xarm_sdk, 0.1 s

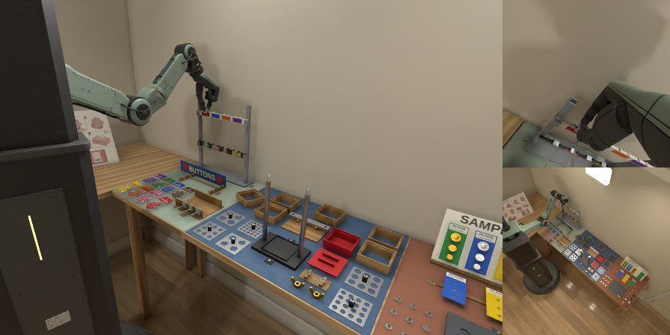R 342 -714 331, 0 2 -100, 12 -99 -2, 0, tips 19 41 148, 22 68 150, 8 54 77, -13 51 68. Base. Camera -827 -32 552, 72 -60 -36, -63 -78 4
arm.set_servo_cartesian([342.4, -713.9, 331.3, -178.9, 0.0, 7.0])
arm.set_gripper_position(2)
arm.move_thumb(19.5, 41.4, 148.4)
arm.move_index(21.6, 67.7, 150.4)
arm.move_middle(8.1, 53.8, 76.6)
arm.move_ring(-13.4, 50.8, 67.9)
base.move(0.0, 0.0, 0.0)

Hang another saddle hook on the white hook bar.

arm.set_servo_cartesian([342.7, -713.1, 320.1, -179.0, 0.0, 7.0])
arm.set_gripper_position(0)
arm.move_thumb(20.6, 54.5, 144.7)
arm.move_index(23.6, 54.6, 145.8)
arm.move_middle(8.1, 53.7, 76.4)
arm.move_ring(-13.3, 50.5, 68.6)
